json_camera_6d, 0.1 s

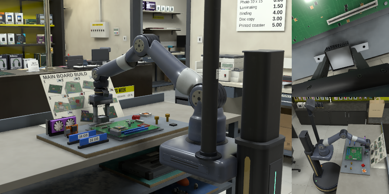R -222 106 1846, 0 99 17, -75 11 -65, 55. Base. Camera 469, 0 -99 -17
{"arm": {"position": [-0.222, 0.106, 1.846], "rotation": [0.660, 0.122, -0.741, -0.751, 0.113, -0.650], "gripper": 0.055}, "base": [0.000, 0.000, 0.000]}

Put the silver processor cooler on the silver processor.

{"arm": {"position": [-0.222, 0.100, 1.845], "rotation": [0.660, 0.124, -0.741, -0.751, 0.111, -0.651], "gripper": 0.048}, "base": [0.000, 0.000, 0.000]}
